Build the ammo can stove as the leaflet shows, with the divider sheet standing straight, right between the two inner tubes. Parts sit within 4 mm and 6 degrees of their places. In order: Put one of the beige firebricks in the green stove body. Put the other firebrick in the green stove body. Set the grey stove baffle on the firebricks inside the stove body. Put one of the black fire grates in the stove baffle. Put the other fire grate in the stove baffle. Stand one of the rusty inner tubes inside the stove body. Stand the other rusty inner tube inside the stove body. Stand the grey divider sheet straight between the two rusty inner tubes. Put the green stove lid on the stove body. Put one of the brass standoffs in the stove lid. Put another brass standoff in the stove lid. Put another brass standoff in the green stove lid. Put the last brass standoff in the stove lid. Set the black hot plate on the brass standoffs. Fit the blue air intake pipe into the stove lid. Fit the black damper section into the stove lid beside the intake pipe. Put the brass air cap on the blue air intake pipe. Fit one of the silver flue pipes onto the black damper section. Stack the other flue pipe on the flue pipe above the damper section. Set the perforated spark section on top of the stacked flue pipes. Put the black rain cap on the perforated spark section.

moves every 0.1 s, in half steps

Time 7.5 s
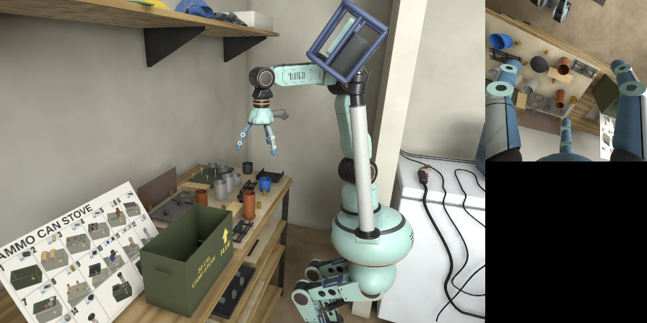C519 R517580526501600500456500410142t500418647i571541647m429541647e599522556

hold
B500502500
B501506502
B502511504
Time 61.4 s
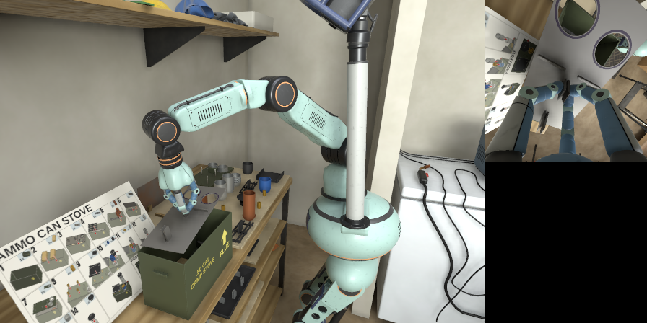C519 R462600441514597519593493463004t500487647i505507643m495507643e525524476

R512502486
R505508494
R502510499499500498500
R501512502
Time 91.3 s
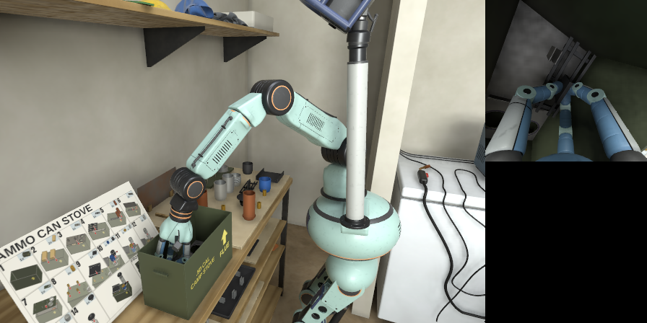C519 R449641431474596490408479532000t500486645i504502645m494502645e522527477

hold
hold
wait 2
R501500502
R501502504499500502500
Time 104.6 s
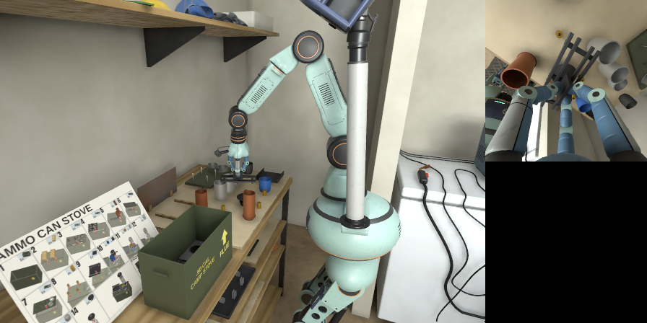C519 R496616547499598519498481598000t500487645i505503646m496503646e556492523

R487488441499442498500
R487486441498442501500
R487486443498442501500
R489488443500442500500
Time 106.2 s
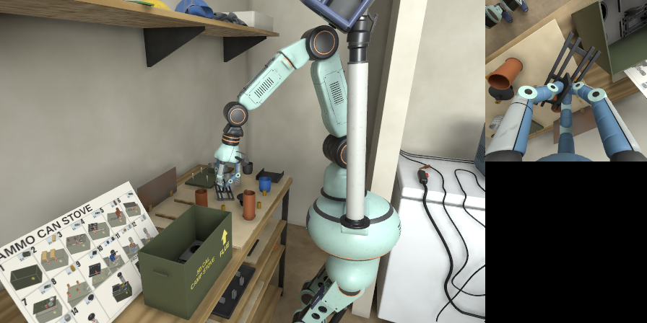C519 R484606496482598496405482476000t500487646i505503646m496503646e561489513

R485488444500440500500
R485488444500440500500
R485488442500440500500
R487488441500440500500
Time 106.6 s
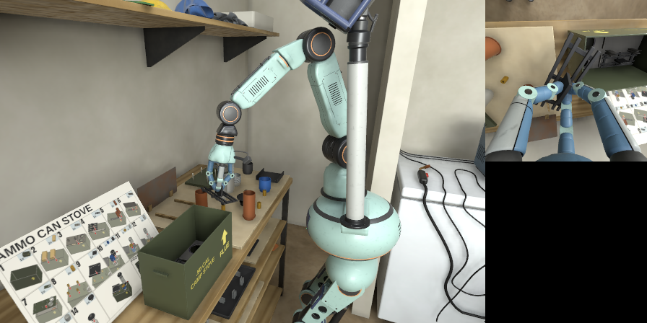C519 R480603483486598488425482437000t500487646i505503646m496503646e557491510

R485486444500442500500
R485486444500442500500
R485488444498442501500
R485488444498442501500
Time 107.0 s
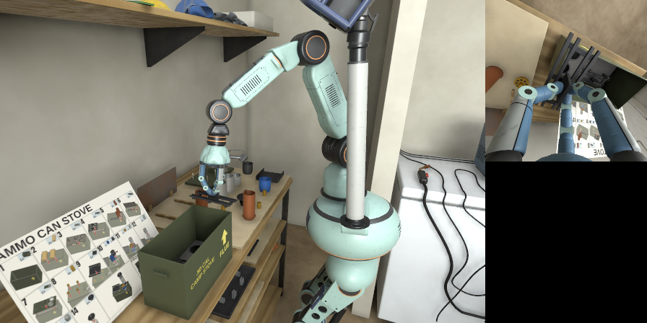C519 R477601470493598483460482410000t500487646i505503646m496503646e552494506

R485488444500442500500
R485488442500440500500
R485488442500442500500
R485488442500442500500
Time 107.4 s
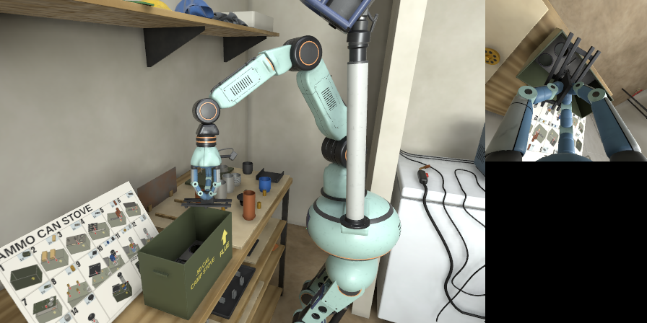C519 R474598457501598482503482402000t500487646i505503646m496503646e545498501

R487490441500442500500
R487492441500442500500
R485494444500442500500
R485494444498442501500
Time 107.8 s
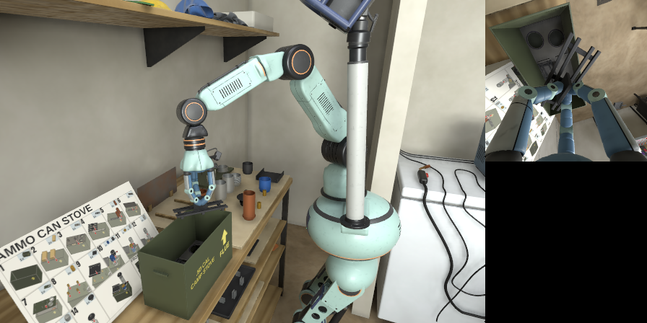C519 R471597445509598485545482412000t500487646i505503646m496503646e538504493

R485496442498442501500
R486502439500440500500
R487508441500442500500
R488516445500446500500
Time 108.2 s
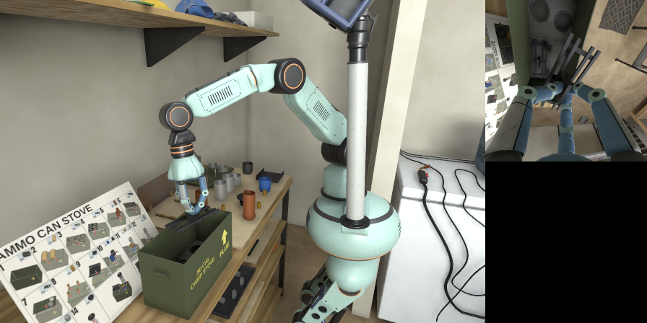C519 R468597432516598490578481441000t500487646i505503646m496503646e530514483

R488524452500452500500
R490530466500466500500
R494532481498482501500
R500520494
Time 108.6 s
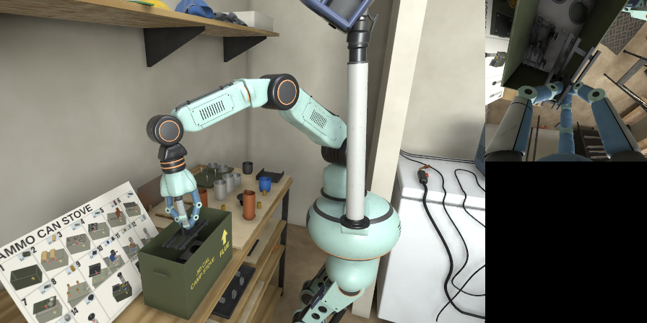C519 R466604424518598494591481463000t500487646i505503646m496503646e526523476

R502506499500498500500
hold
hold
hold
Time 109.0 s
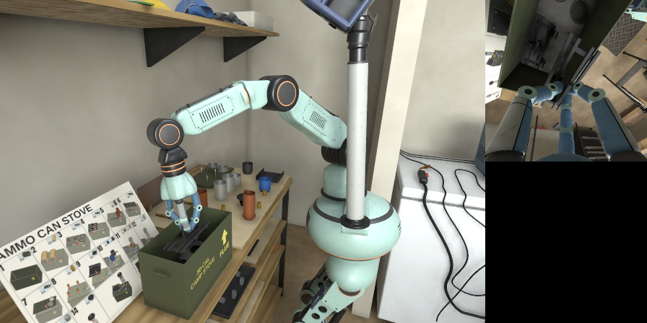C519 R466605424518598494591481464000t500487646i505503646m496503646e525524476

R501496502
hold
hold
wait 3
R500506500498504501500
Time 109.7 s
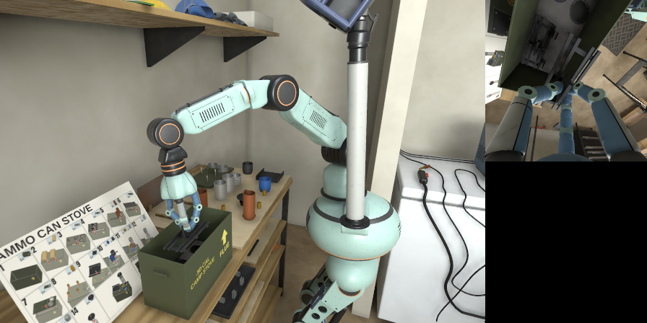C519 R466604424518598494591481464000t500487646i505503646m496503646e525524476

R500514500498506499500
R501518502
R501522502
R500522500
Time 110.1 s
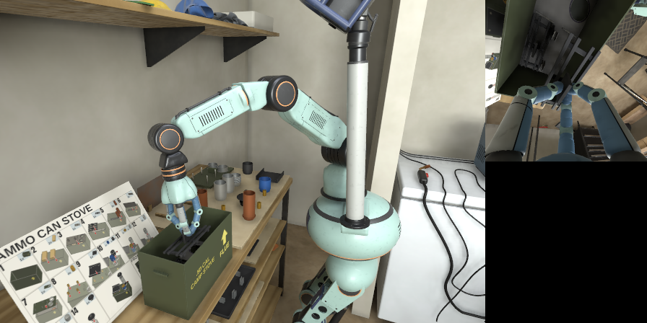C519 R466608424519598492590480462000t500487646i505503646m496503646e525524476

R500524500
R500528500
R500534500498500501500
R500548500
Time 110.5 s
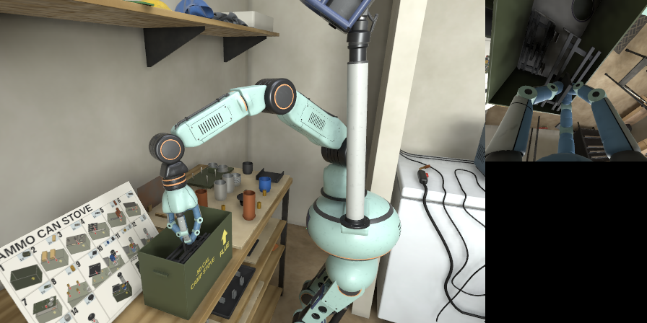C519 R466615424519598492590480462000t500487646i505503646m496503646e524526475

R500558500
R499566498
R499566498
R500566500
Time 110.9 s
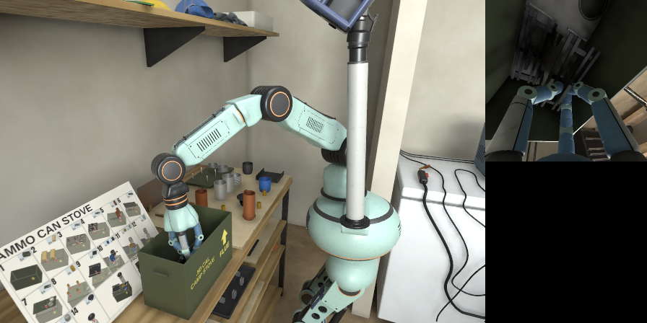C519 R466629424519598492590480462000t500487646i505503646m496503646e521532474

R500562500
R500548500
R498532501
R496520499
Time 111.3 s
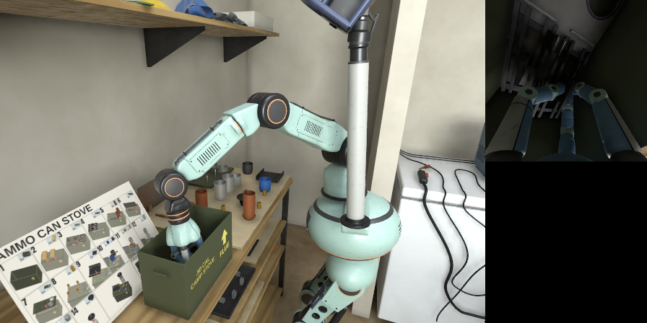C519 R467639424518598492590480462000t500490643i506506646m497506646e519536472

Rt500523485
Rt500522486
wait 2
R495512497503498497500
R494512495508498491500
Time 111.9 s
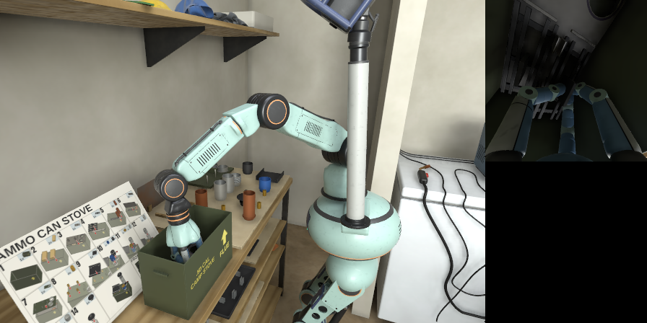C519 R467639424519598492590480462000t500491643i506506646m497506646e518537472

R494512493512496484500
R493514492515494481500
R493514492517496480500
R498500499498500501500
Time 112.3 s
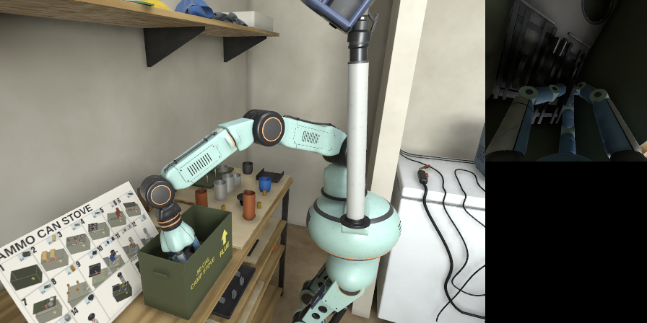C519 R466639424531595503588472462001t500492643i506507647m497507646e515550468

hold
hold
hold
hold
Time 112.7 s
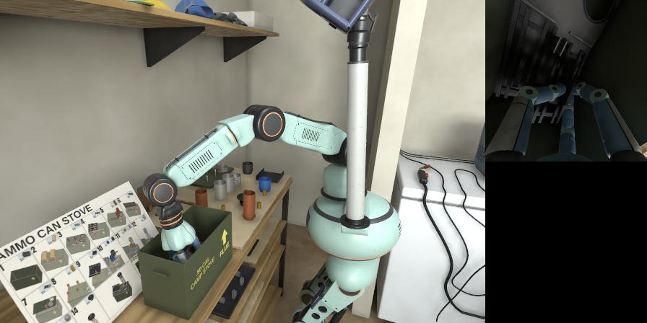C519 R466639424527596498589474463001t500491643i506507647m497506646e516544470

hold
R499500496503500497500
R500498494508498491500
R500494494509496489500
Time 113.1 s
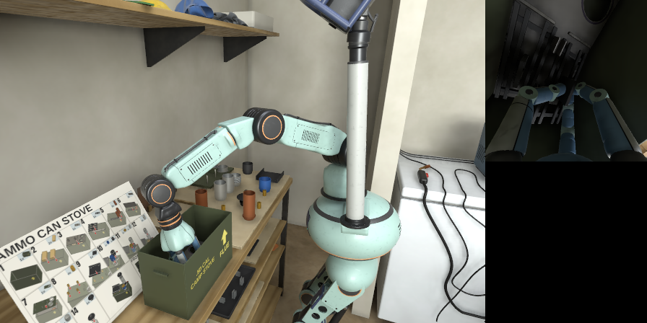C519 R466639424530595501589473462001t500491643i506507647m497506646e515548468

R500492494511496488500i467478468
R502492493509498489500
R503494495506498492500
R501494498503498495500t500523485
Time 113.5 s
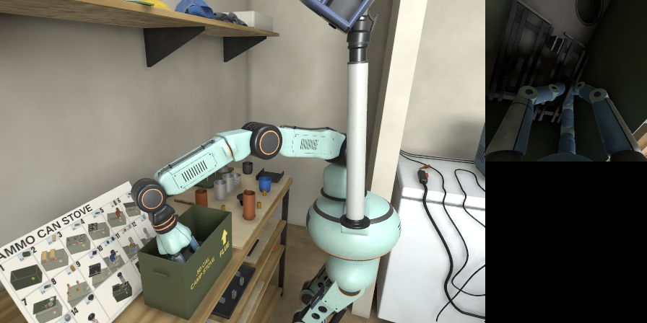C519 R467638423536593508587469462000t500490644i506506646m497506646e514557466

hold
hold
hold
hold
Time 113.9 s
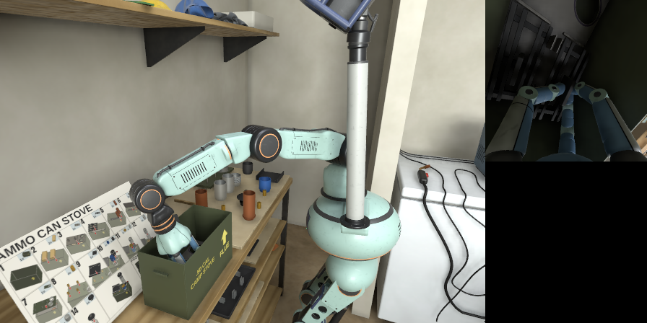C519 R467637423537592508587468462000t500490644i506505646m497506646e514559465

R500498500
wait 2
R500498500501500504500
R502498499505500509500
R502500499507500510500
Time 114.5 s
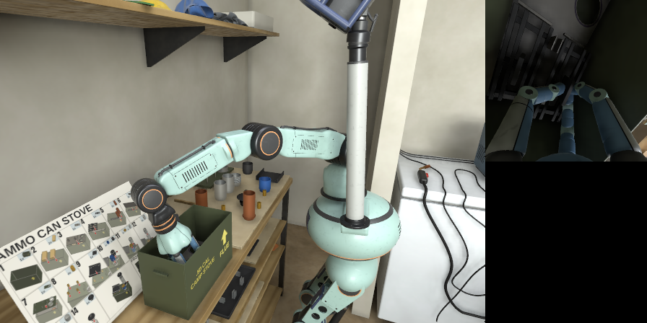C519 R467637423535593510588471462000t500490644i506505646m497505646e515556465

R502502499507500510500
R502504499505500509500
R502506499
R500508500
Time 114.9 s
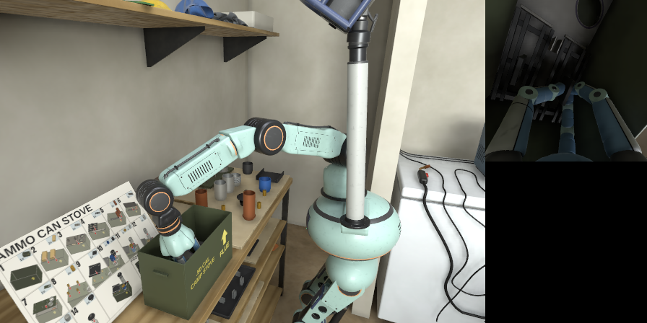C519 R467639423529595513589478461000t500490644i506505646m497506646e516553464

R500508500
R500510500
R500510500
R500508500
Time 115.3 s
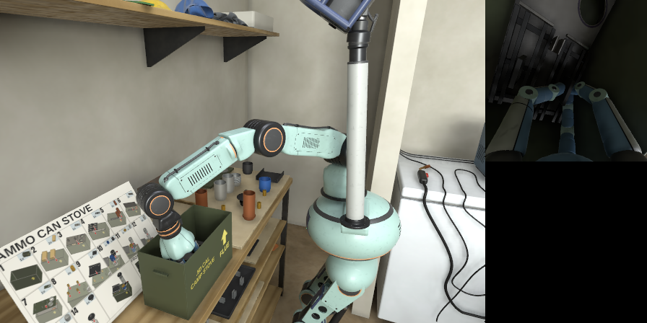C519 R467641423529595513589478461000t500490644i506505646m497506646e516554464

R500508500
R500510500
R500510500
R500508500
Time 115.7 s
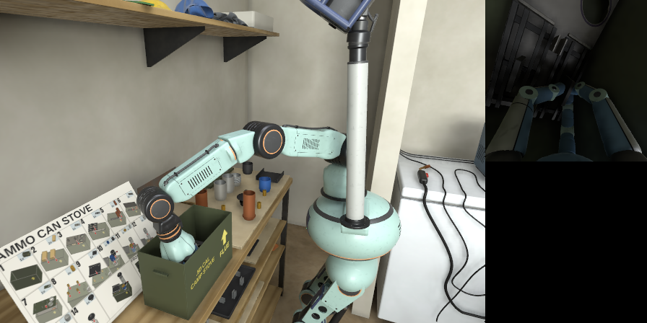C519 R467643424529595513589478461000t500490644i506505646m497506646e516555464

R500508500
R500506500
R500504500
R500498500
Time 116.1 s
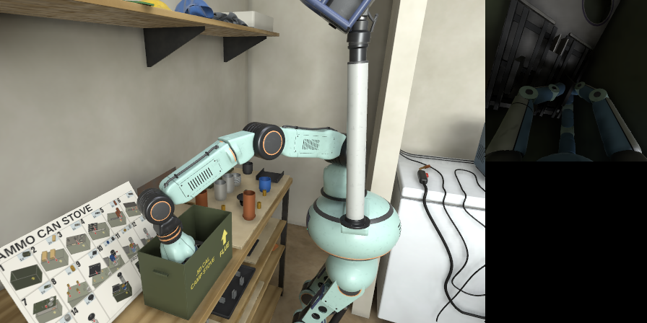C519 R467644423529595514589478461000t500490644i506505646m497506646e515556463

hold
hold
hold
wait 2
R498502501t500516491i477485482m522484481
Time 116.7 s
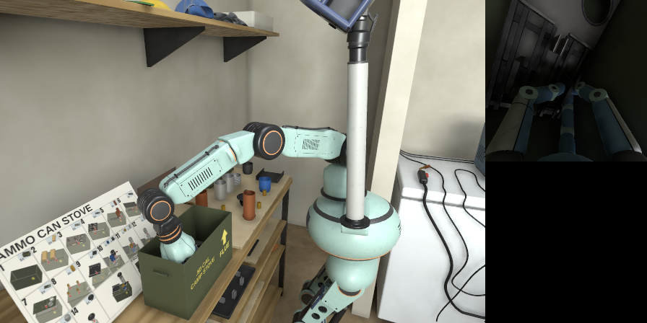C519 R467644424529595514589478461000t500490644i506505646m497506646e516556463

Rt500504498i494496496m506496496
R500500500t500498500i501501500m499501500
Rt500497500i503501500m497501500
Rt500493500i507503499m493503499
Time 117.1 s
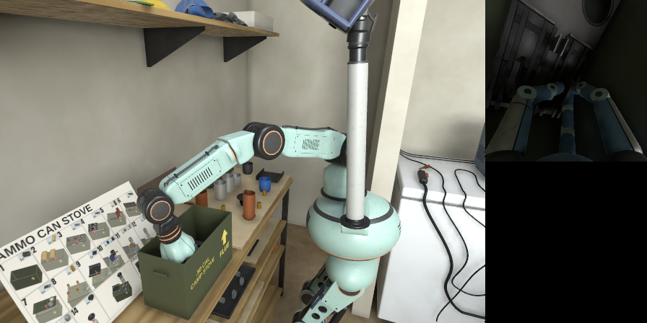C519 R467644424529595513589478461006t500487644i508507647m494507647e515556464

Rt500489501i508503499m489504499
Rt500490502i508503500m489503500
Rt500498502
R500496500m497500501
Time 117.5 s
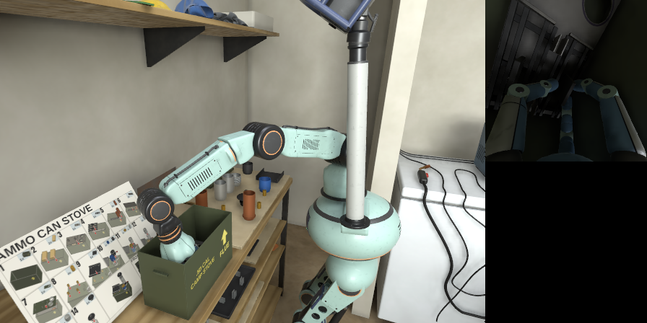C519 R467644424529595513589478461025t500477646i517510646m484510646e515556464

R500484500i501500500
R500468500
R500450500
R500434500
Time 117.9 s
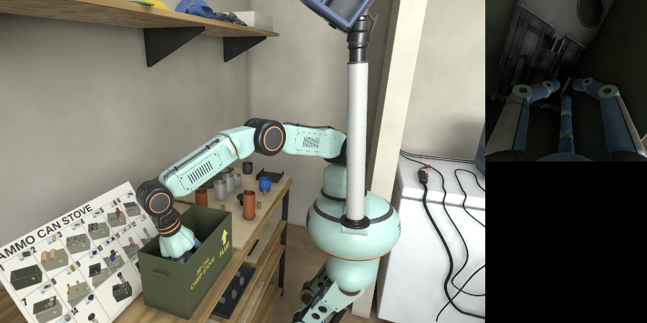C519 R467638424529595513589478461024t500480647i517510646m483510647e516552464

R500420500
R500412500
R500410500
R501424502
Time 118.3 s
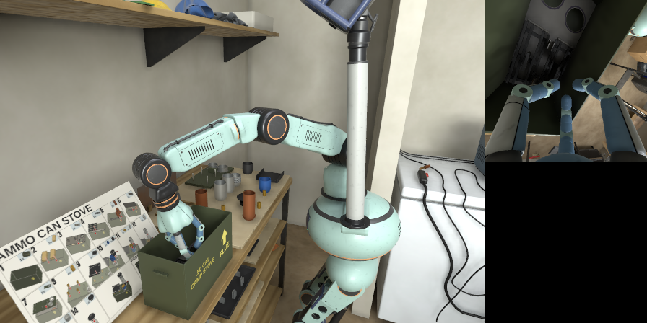C519 R467619423529595513590478461024t500480647i517510646m483510647e518545465

R501444502
R500464500
R500482500
hold
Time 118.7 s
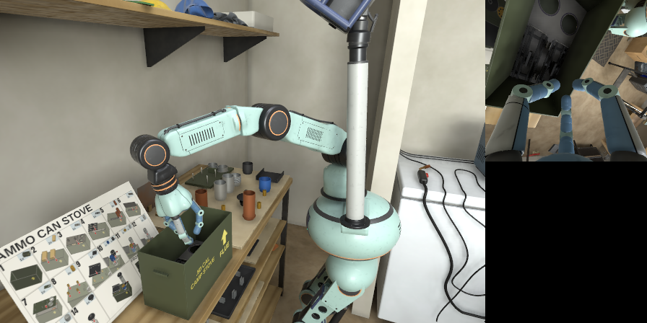C519 R467610423529595513589478461024t500480647i517510646m483510647e519543466

hold
hold
hold
R499500519503504503500t500492500i507504500m492504500
R499500544504510507500t500480500i518510500m482510500
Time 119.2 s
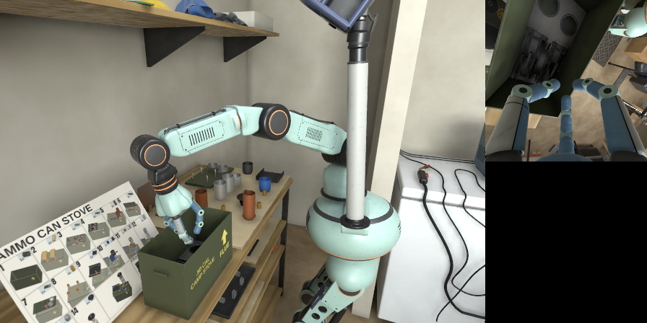C519 R467610425528595514589479460027t500478647i518511646m482511647e520541467

R499498571504514513500t500480500i518510500m482510500
R500498590505516517500t500486500
R501496602505518517500
R499498607506520519500
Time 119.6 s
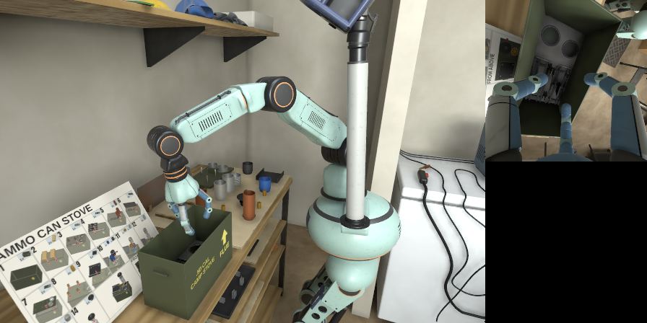C519 R466610443519597514585490449066t500458647i536520646m465520647e525523479

R497498609506520519500
R499498609506520519500
R499498609504520520500
R499498607503520518500
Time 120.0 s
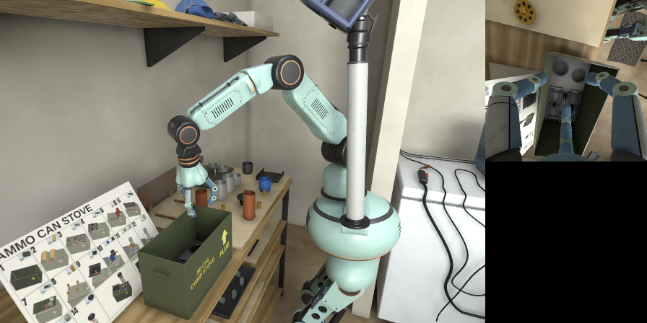C519 R466610467507599515577504436068t500458647i536521646m464521647e532509492

R499498609504520520500
R499498607502520520500
R499498609501520518500
R499500609501520518500
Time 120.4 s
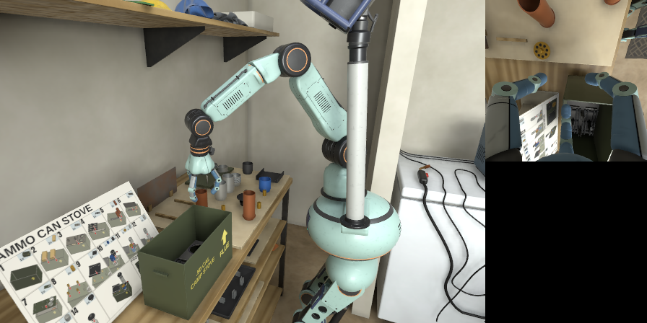C519 R465610491495599516564515425068t500458647i536521646m464521647e539501504

R497502607502522520500
R497504607500522521500
R495510608499520519500
R492520605499518519500
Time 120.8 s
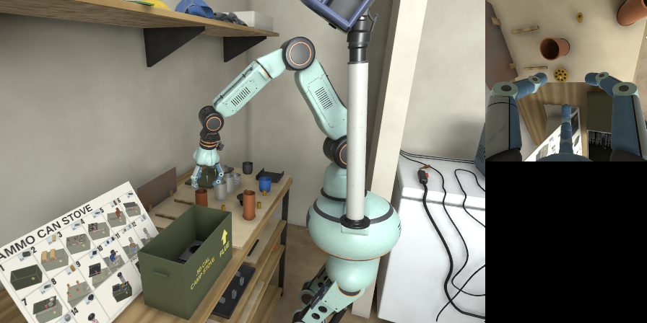C519 R464611515483597517549523416068t500458647i536521646m464521647e544497513

R485532590499516517500
R480542573500514513500
R482542543500508508500
R485536519
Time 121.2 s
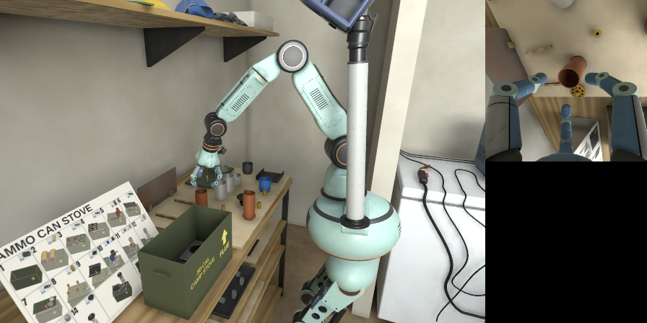C519 R461619531475595518538526411068t500458647i536521646m464521647e540500519

R492520507
hold
hold
hold
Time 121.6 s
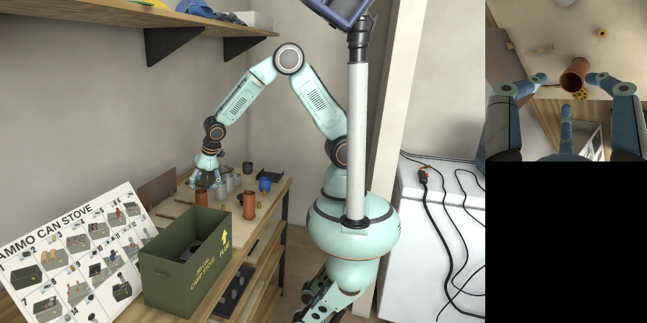C519 R460621532475595518537527411068t500458647i536521646m464521647e538501519

hold
R499514496
R499528496
R499536496
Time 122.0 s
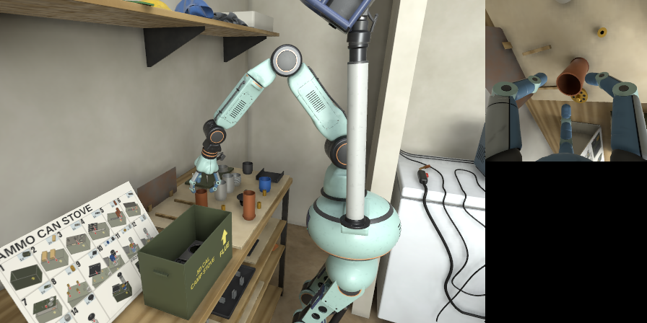C519 R459625531475595518538527411068t500458647i536521646m464521647e536502519

R498536499
R500532500
R500524500
R500512500
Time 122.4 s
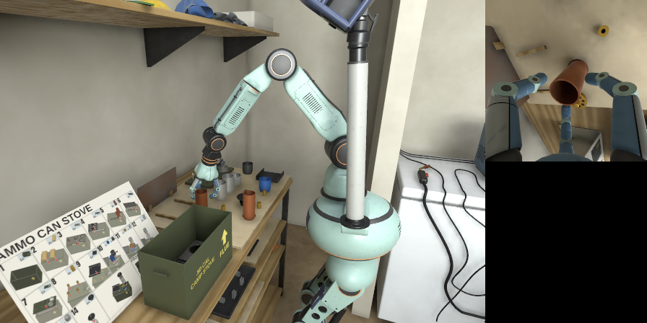C519 R459631531475595518537527411068t500458647i536521646m464521647e532506519

R500504500
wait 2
Rt500505500i496498500m505497500
hold
Rt500505500i496498500
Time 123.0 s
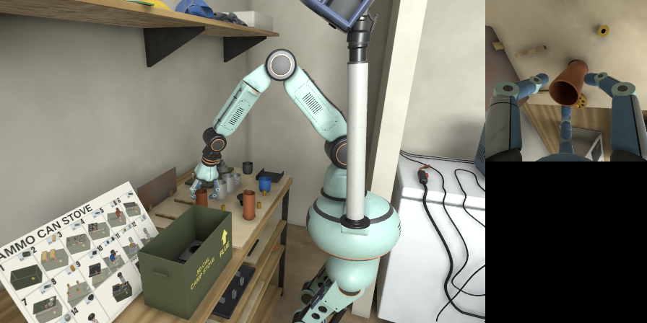C519 R459632531475595518537527411061t500461647i534520646m467519647e532506519

Rt500505500i496498500m505497500
Rt500506500i496498500m505497500
Rt500506500i496498500m505497500
Rt500501500i496497500m505497500
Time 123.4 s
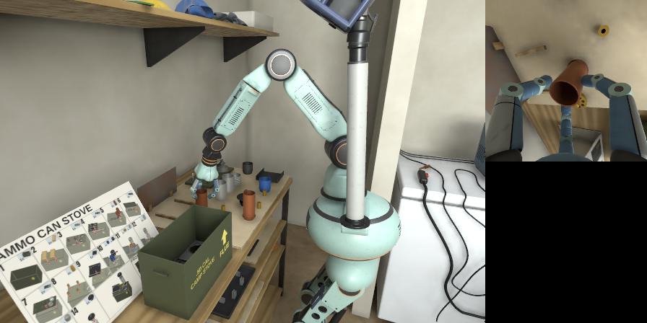C519 R459632531475595518537527411050t500467647i530517646m472516647e532506519

Ri496497500m502499500
Ri499499500m500500499
Rt500508498i494497498m507496497
Rt500514496i488494496m514492495
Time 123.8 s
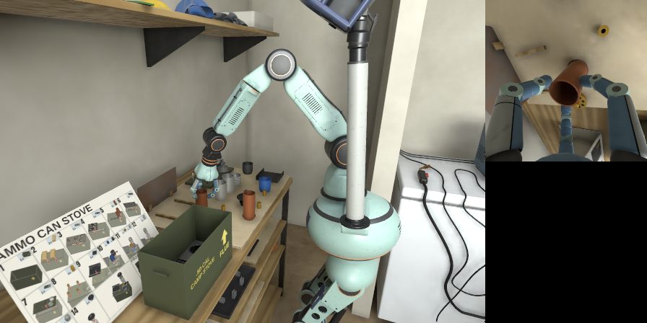C519 R459632531475595518537527411048t500467647i528516647m473515647e532506519

Rt500518494i482490493m519489492
Rt500516495m518488492
Rt500515495
hold
hold
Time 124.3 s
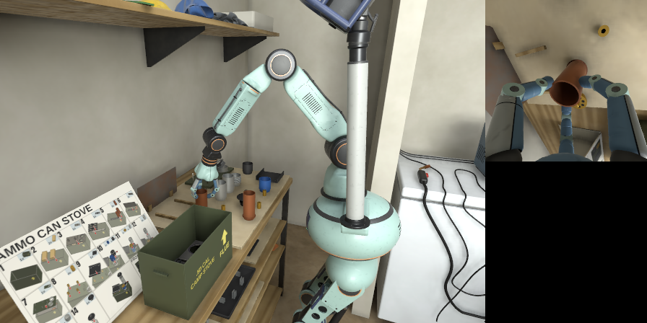C519 R459632531475595518537527411045t500469646i527515646m474515646e532506519

R502482499
R506462498
R515442487
R523428472500502500500
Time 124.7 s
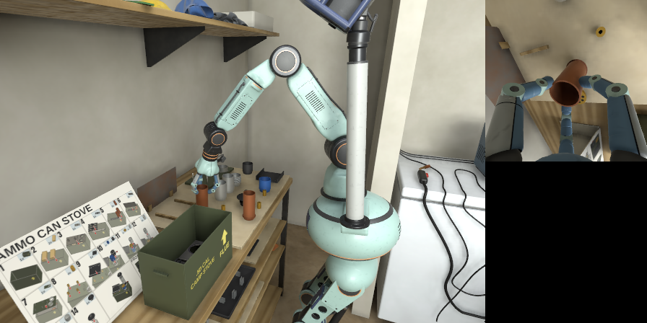C519 R461624530475595518537527411045t500469646i527516646m474516646e537502518

R522424456
R517424438500502500500
R515430426500504500500
R512436421
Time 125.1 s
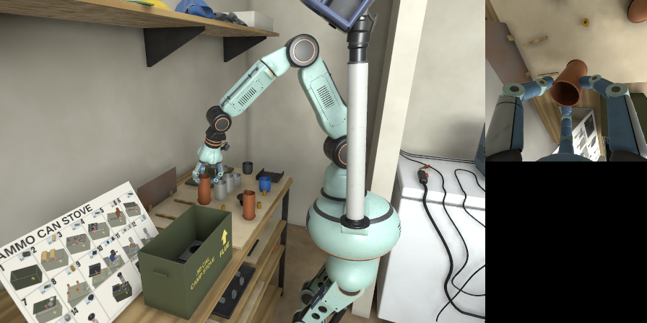C519 R465608518475595519535528411045t500469646i527516646m474516646e549495514

R509440418500504500500
R507442419
R506444417498504501500i482491493m517487492
R508446414
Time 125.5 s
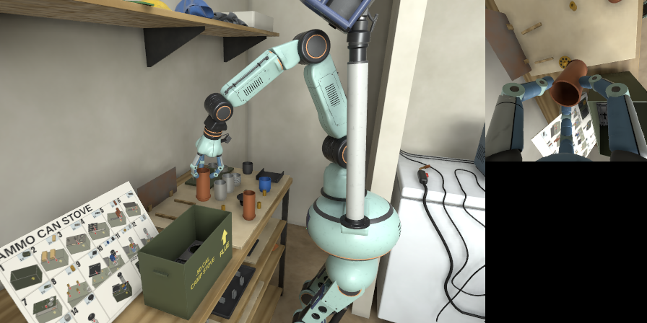C519 R467596500475595520533528410045t500469646i527516646m474515646e554492509

R506446415500502500500
R505446413500504500500
R503452411500504500500
R498462411500504500500
